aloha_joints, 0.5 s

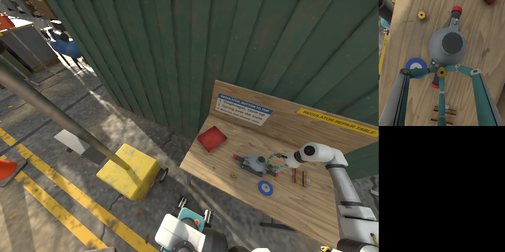R joints 112 63 -102 81 -73 90 -146, 571 -346 120, 0 19 -98, 96 -28 -5, 22, tips 0 -18 199, 16 8 199, -14 8 197. Torso joints 290. Base. Camera 117 21 945, 52 25 -82, 42 -91 -1
[1.950, 1.107, -1.782, 1.420, -1.277, 1.579, -2.543, 0.12, 0.000, -0.018, 0.199, 0.016, 0.008, 0.199, -0.014, 0.008, 0.197, 0.290, 0.000, 0.000, 0.000]

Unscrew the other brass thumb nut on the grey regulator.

[1.946, 1.112, -1.778, 1.415, -1.267, 1.578, -2.735, 0.04, 0.000, -0.005, 0.194, 0.000, -0.001, 0.193, 0.000, 0.000, 0.192, 0.290, 0.000, 0.000, 0.000]
